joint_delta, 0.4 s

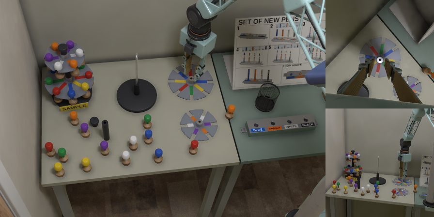R joints -30 49 101 0 30 80, 721 393 846, 0 0 -100, -78 -63 0, 41. Torso joints 143. Camera -424 761 2296, 55 -12 -82, -15 -99 5

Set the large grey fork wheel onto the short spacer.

R500521502501476499500
